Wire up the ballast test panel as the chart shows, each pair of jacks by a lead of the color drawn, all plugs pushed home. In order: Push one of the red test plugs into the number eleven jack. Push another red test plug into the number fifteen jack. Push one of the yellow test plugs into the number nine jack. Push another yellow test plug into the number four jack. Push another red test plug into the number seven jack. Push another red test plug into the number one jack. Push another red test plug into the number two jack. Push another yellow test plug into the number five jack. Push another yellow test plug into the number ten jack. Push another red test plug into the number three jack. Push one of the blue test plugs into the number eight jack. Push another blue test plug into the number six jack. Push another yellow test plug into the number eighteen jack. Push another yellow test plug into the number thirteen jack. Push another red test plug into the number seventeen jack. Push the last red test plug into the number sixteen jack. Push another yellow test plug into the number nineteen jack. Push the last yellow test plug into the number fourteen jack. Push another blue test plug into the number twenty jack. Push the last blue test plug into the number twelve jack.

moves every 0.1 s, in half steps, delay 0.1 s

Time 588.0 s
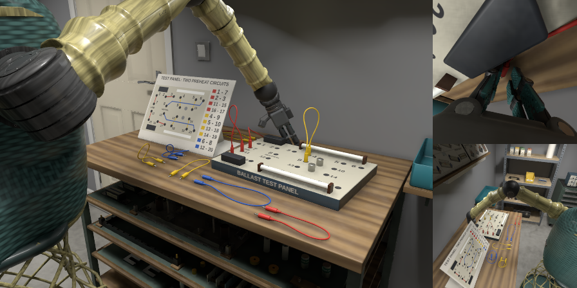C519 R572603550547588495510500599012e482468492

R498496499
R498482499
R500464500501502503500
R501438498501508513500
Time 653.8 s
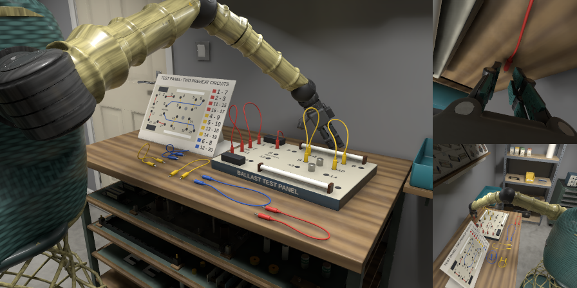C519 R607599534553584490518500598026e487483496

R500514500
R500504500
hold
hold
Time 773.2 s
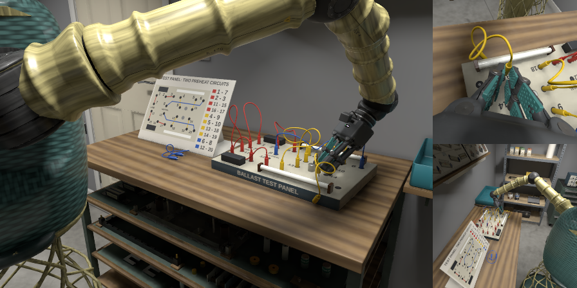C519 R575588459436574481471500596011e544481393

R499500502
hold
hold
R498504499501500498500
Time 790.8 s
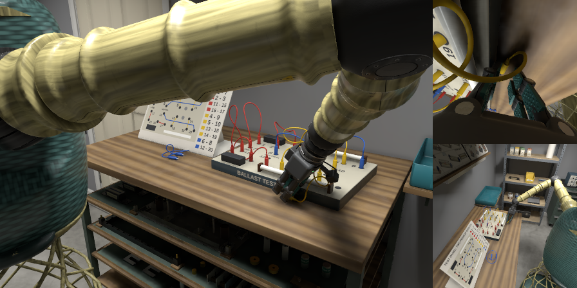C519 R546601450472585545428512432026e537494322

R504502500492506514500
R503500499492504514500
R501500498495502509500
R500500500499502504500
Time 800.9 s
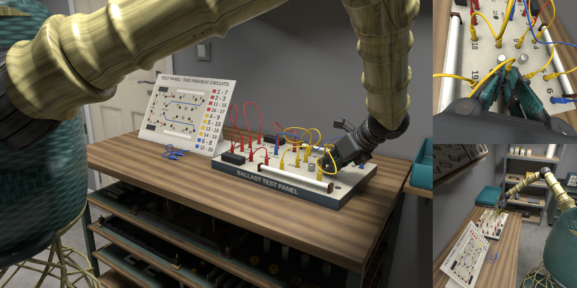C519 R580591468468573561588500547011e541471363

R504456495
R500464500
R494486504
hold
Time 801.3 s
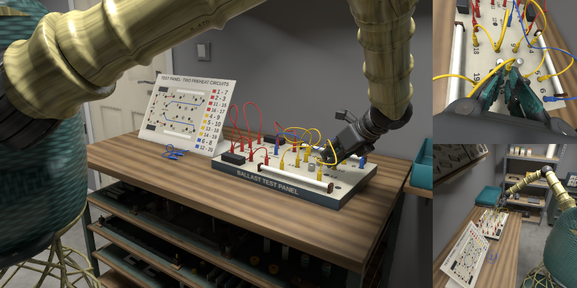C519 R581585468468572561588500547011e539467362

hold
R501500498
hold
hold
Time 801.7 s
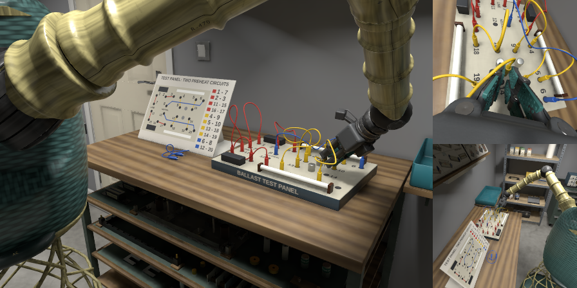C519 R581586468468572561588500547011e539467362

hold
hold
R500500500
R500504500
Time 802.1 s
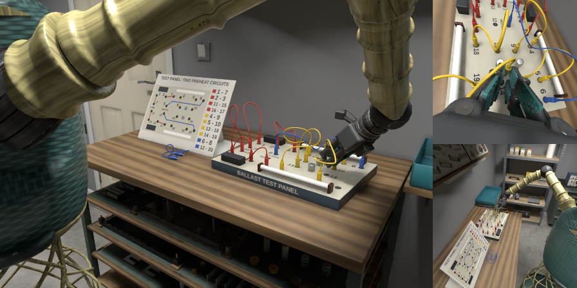C519 R581586468468572561588500547011e539467362

R501508498498500499500
R501510496
R501510496498500499500
R501510496498500499500
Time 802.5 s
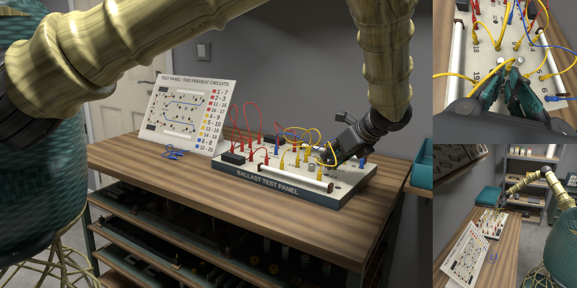C519 R581587467468573560588500547011e539467363

R501510496498500499500
R501510496498500499500
R503508499
R502508501
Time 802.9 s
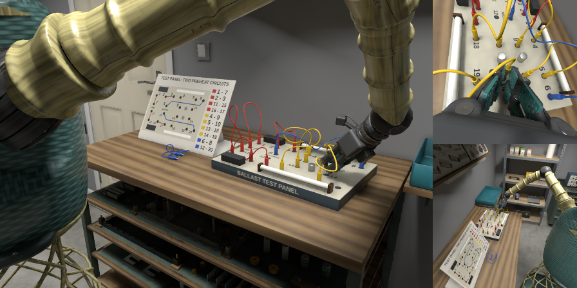C519 R582590466468574559588500547011e540468363

R500510500
R498508499
R498506499
R499506502
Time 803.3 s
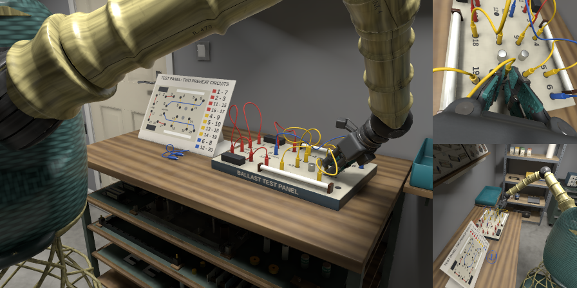C519 R582592466468574559588500547011e540470364

R499508502
hold
R500504500496500499500
R500502500484500492500
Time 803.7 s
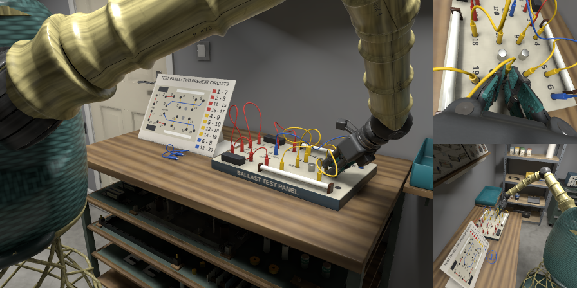C519 R582592466468574559588500547011e541470364

R501500498472500485500
R499498497467500481500
R499498497465500480500
R501496498464500482500
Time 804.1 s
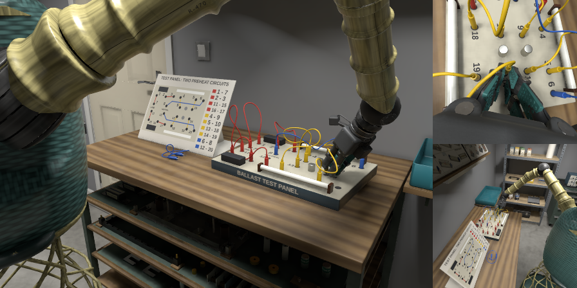C519 R582592466477586545588500547011e536460376

R501494498467500485500e454446607
R500496500478500489500
hold
R501500498
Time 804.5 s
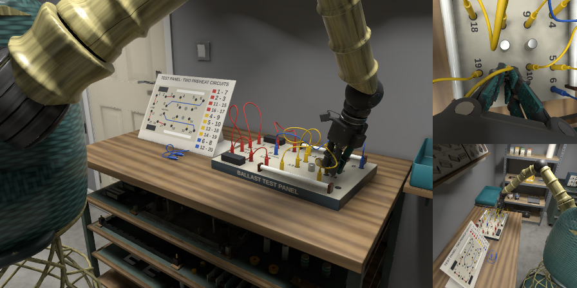C519 R582591466485595527588500547011e527449396

hold
hold
R497504501
R498508499
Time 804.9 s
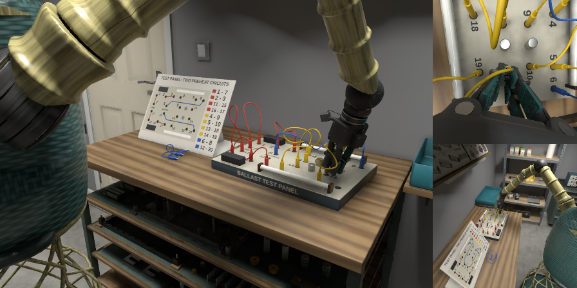C519 R582591465485595527588500547011e527448396

R498514499
R498520499
R498524499
R498528499
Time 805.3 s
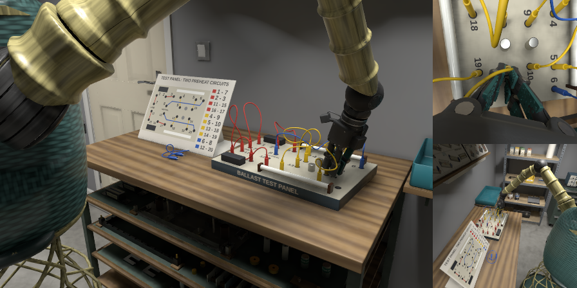C519 R582592465485595528588500547011e528449396

hold
hold
hold
R498510499
R498502499496500499515
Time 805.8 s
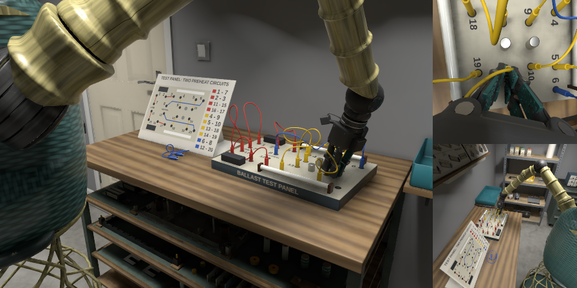C519 R582593465485595529588500547011e529450395

R498500499
hold
hold
Re503502493
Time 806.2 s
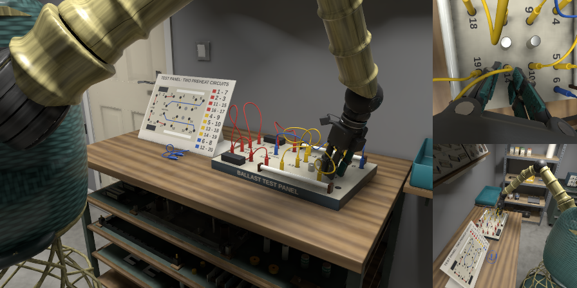C519 R582593465485595528588500547026e528450397

Re512510470
R498500499e521518452
Re524524445
Re522528442
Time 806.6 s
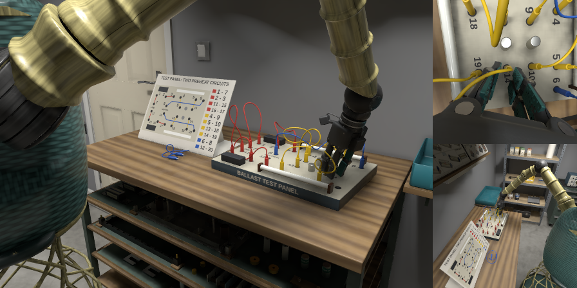C519 R582593465486595527588500547026e530451391

R499500502e522532442
Re522534442
Re522536442
Re522540442
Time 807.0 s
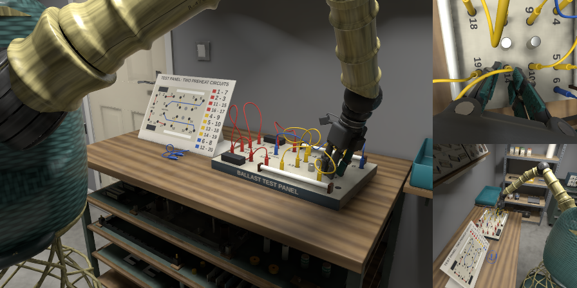C519 R582593465486595527588500547026e535458379

Re522544444
Re519548445
Re519552445
Re518556447
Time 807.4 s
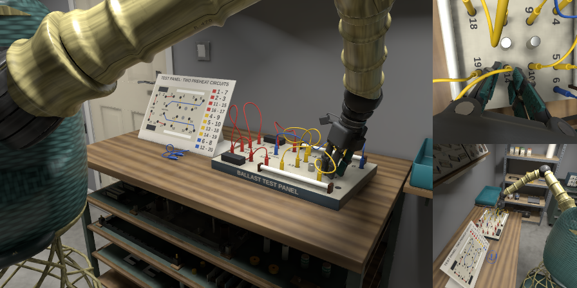C519 R582593465486595527588500547026e539467367

R501494498e514548452
R503476493e504522463
R505448487
R508414479
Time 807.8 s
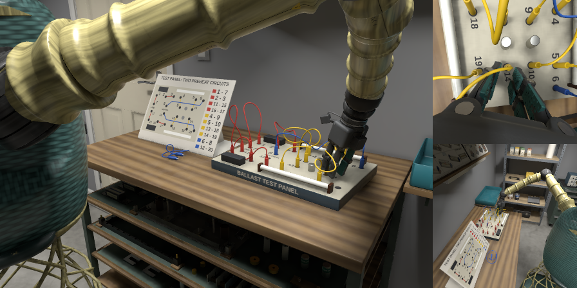C519 R582592465486595527588500547026e542476357

R510390474e473458459
R511378472496496499500e471456463
R498378482491492496500e469446481
R466388506487490495500e465430508
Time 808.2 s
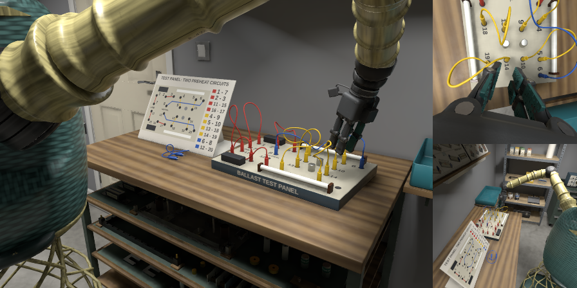C519 R585569459486595527588499548026e536467348

R432408532484488492500e464424533
R408442554481486488500e467426558
R397472567481484488500e472434577
R393490572483484489500e472438590
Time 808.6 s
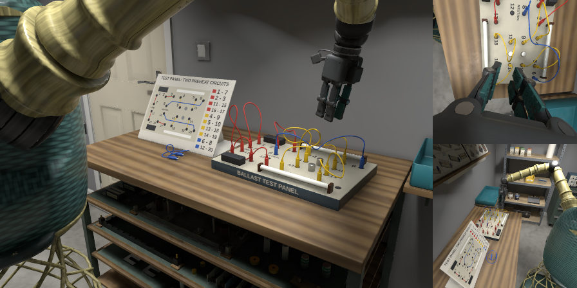C519 R572550464491598515583499555026e529452354

R393496572483484489500e468442595
R390494573483484489500e463444601
R390494573485486488500e458448604
R390496573486486486500e451452605
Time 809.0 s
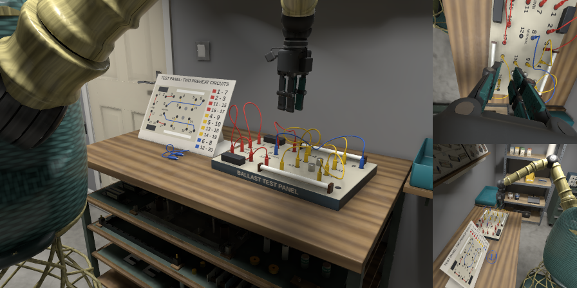C519 R549548480499600501576500565026e521439374

R391496571486484486500e445456608
R391496571485484488500e440462610
R390498573486486486500e435466612
R390506573486486486500e432474613
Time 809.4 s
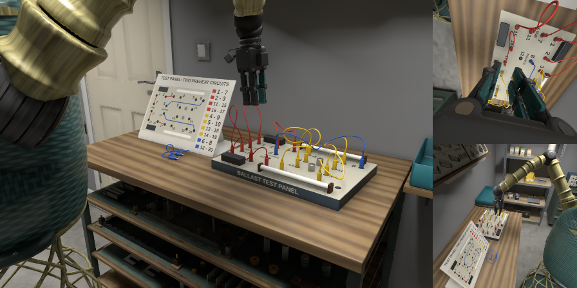C519 R525547495510599491568500573026e509428398

R391514571489484485500e427482616
R396528569489484485500e425492617
R397540565489486485500e421502620
R400552564489486485500e419512621
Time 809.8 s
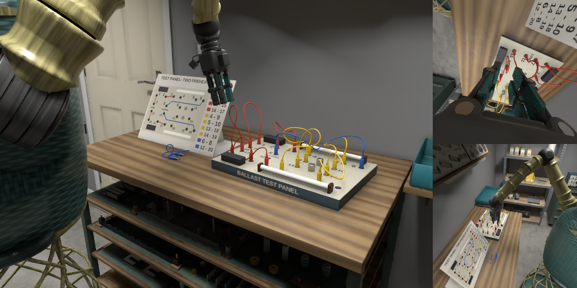C519 R502550511523596483559500581026e493424424

R403560563489484483500e420524619
R408566561491484484500e432540613
R411574558491484484500e447556608
R420582552491486484500e486584602
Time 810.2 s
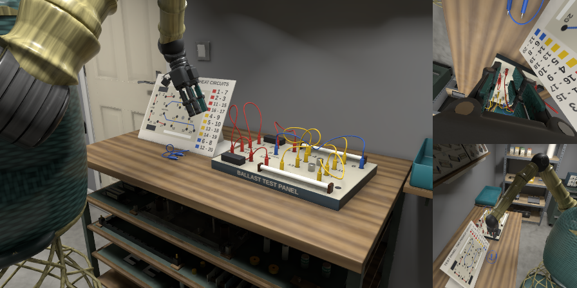C519 R480563525537590478550500587026e476430450

R429586545493486484500e524606589
R453580533497488486500e536604568
R472570517497490490500e536594551
R487552506498494493500e540574529
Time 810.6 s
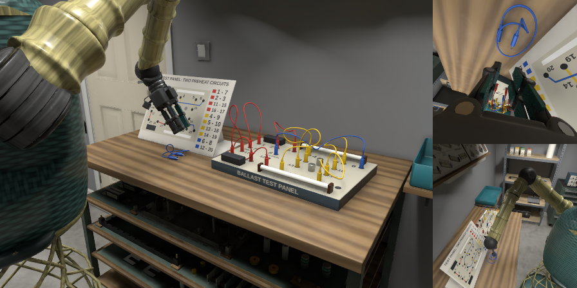C519 R466581535550584477541500591026e477450470

R497534501e535552514
Re522526504
R501502498
hold
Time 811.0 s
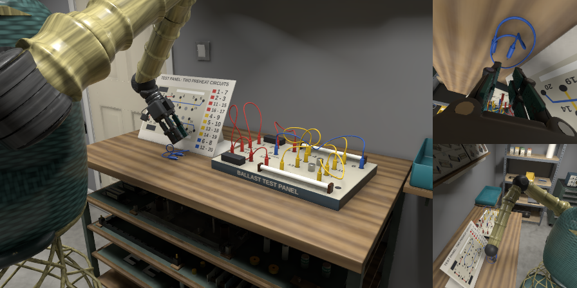C519 R464589536553582478538500592026e484462474

hold
hold
R500500500
hold
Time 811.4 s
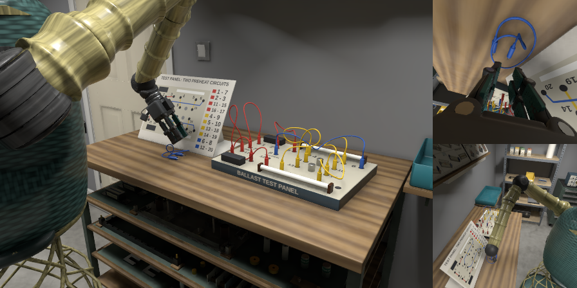C519 R464589535553582478538500592026e484462474

R499512502
R499526504499502502500
R496538505e503530514
R497542503501502503500e516544513
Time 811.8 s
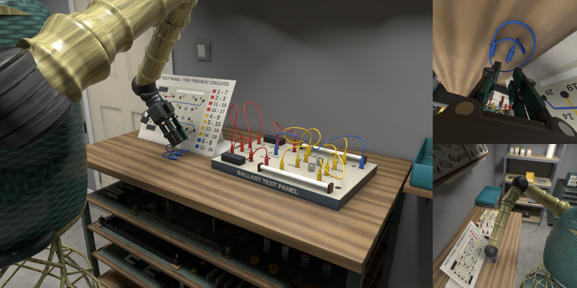C519 R464593536552582477539500592026e484464475

R499540502e534554507
R502532501e528546506
R500524500e512528507
R498516499
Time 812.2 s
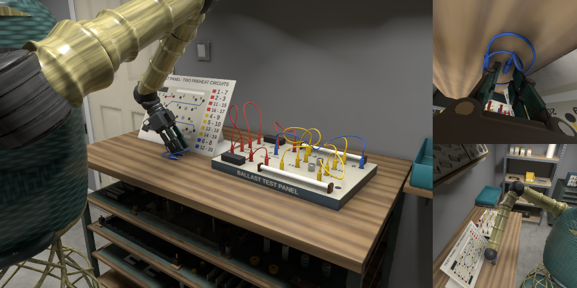C519 R464601536551583477540501592026e489473477

R498508499
hold
hold
hold
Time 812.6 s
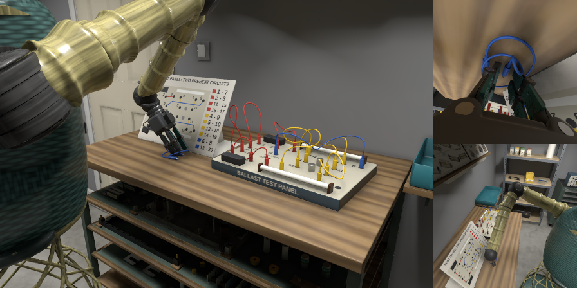C519 R463602536551583478540500592026e489475478

hold
R501502498
R501500498500500500490
R501498498500502500490
R501498498500500500490
R500500500500500500484
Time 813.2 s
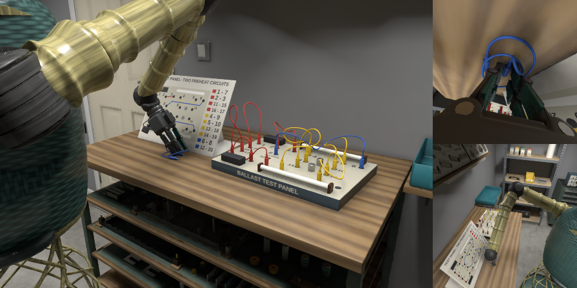C519 R463602536551583477540500591016e489475477

R500500500
hold
R500498500
R500484500
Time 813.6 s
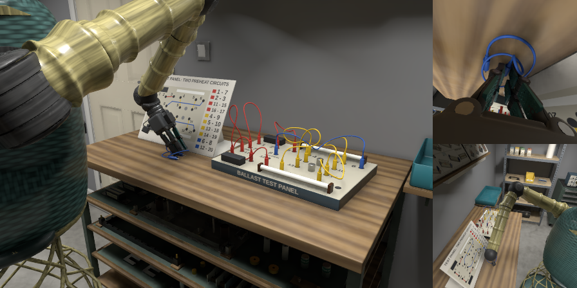C519 R463602536551583477540500591011e489474477

R498466495e503478486
R494446476501498503500e514460469
R489434451502496505500e523444451
R486434420503494508500e537436433
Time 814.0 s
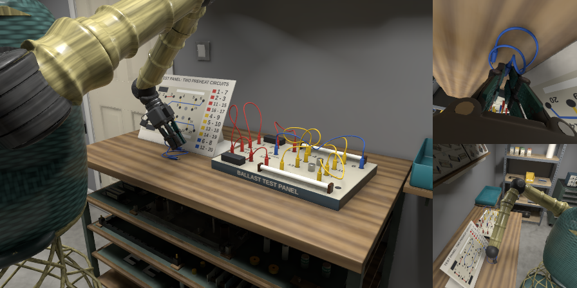C519 R463593533550584479539500592011e490469474

R484446397502494511500e547440422
R494458384503494514500e560448407
R508470381504494517500e571460395
R528482378505496521500e586476379
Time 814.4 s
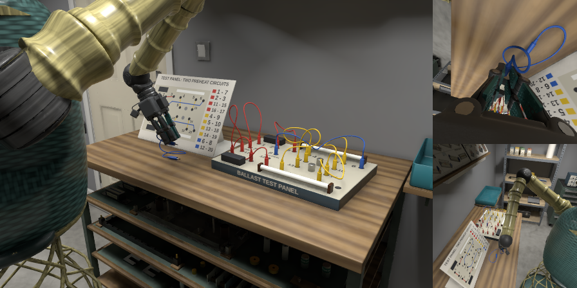C519 R460582510544589485534499594011e500456457

R543492379504498523500
R556500384506498524500e549450362
R566504390507500522500e499414369
R574500398505504519500e475404377
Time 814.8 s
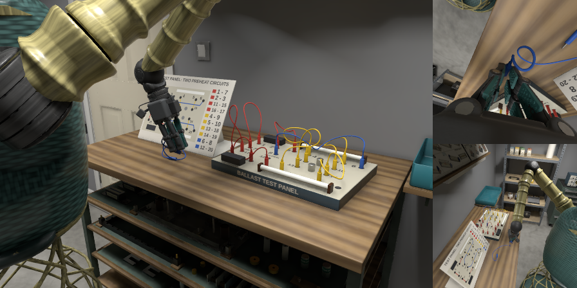C519 R471581485529595491531500595011e515448429

R586498407505506519500e473418382
R596500417505508519500e508462370
R598500424504510517500e546510355
R600502425505512515500e556534346
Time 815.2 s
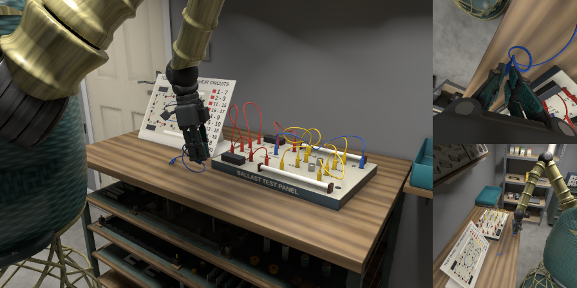C519 R489581465514599495536500593011e513433401

R599502427506512513500e547542345
R599502427506510513500e537550343
R601502428506510513500e526556345
R604502425507510516500e516562348
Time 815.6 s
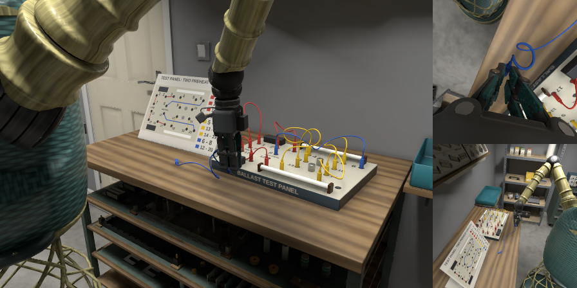C519 R511582449502600499543500590011e524442366

R604502425508510514500e507568355
R604502425506512513500e500572367
R602504424506512513500e494572382
R604502427508510514500e490572393
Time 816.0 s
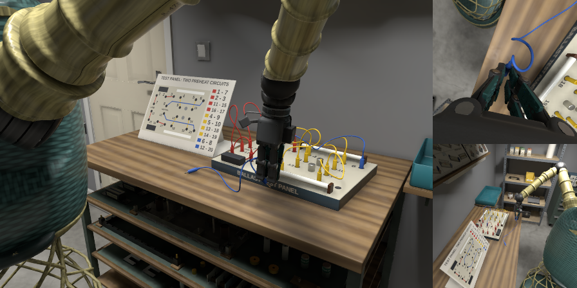C519 R534582433491599506551500586011e526457333

R603502428508510514500e489570408
R609498441509510516500e496566434
R614490461512510520500e506558464
R613478497515506523500e523542507
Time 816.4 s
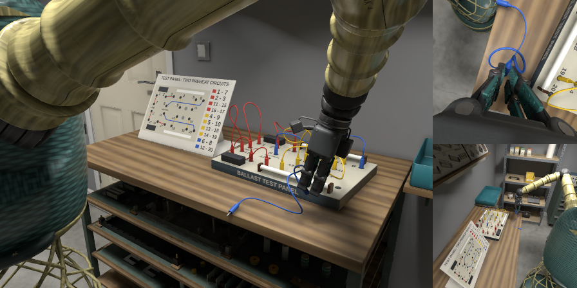C519 R557582419479597515557500582011e524473312

R607470535517502524500e540530546
R597470566520502527500e553528574
R584478582521502528500e558534589
R561500590521500528500e556542593
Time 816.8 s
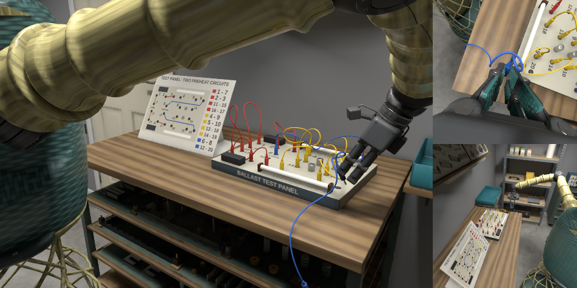C519 R580577427460587528559501581011e532481320

R538524594520500525500e551552589
R511542577515502517500
R489550551508502507500
R478540528
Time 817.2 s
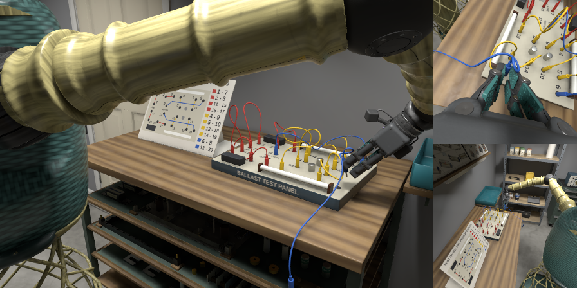C519 R587583444447576538559501581011e542491338

R481528516
R490514509500500500500
hold
hold
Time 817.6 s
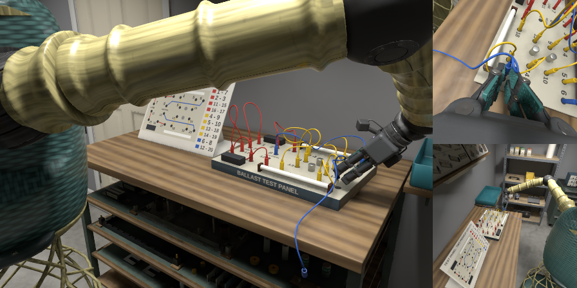C519 R584588447447576539559500581011e544493341

hold
hold
hold
hold
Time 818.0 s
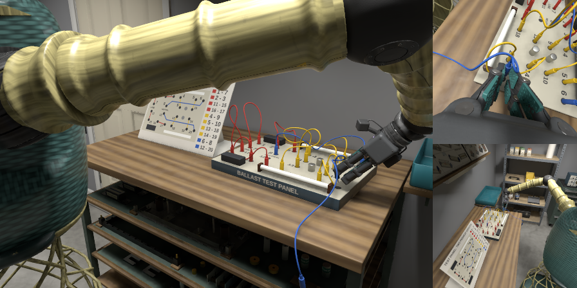C519 R584588447447576539559500581011e544493341

hold
R497498501
hold
R499498502
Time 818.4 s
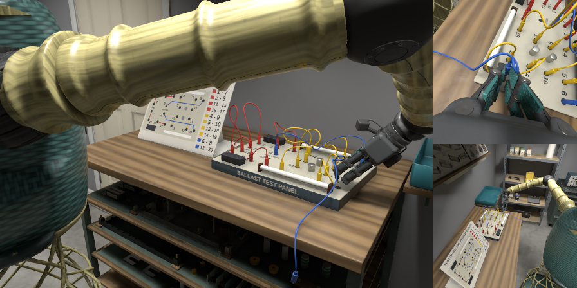C519 R584588447447576538559500581011e544493341

hold
hold
hold
hold
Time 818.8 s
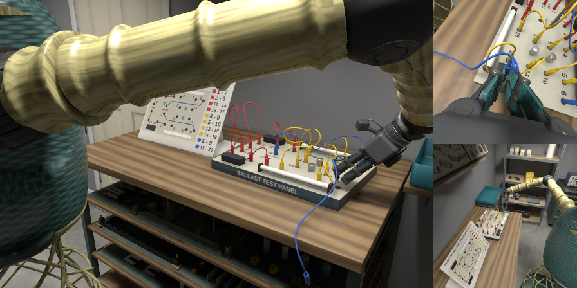C519 R584588447447576538559500581011e544493341

hold
hold
hold
hold
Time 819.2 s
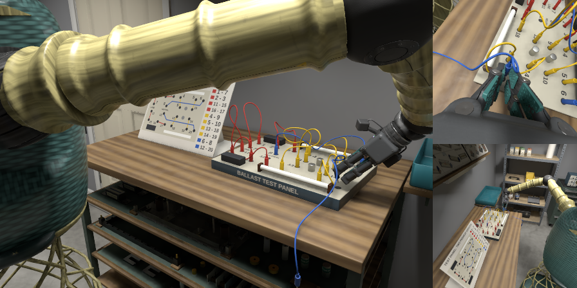C519 R584588447447576538559500581011e544493341

hold
hold
hold
hold
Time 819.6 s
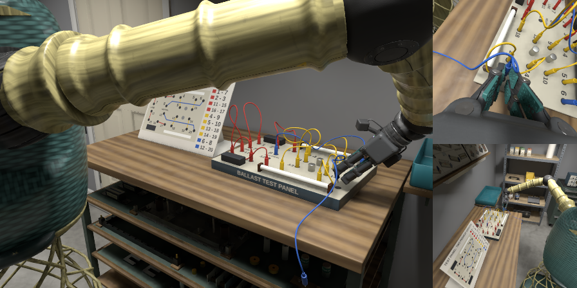C519 R584588447447576538559500581011e544493341

hold
hold
hold
hold
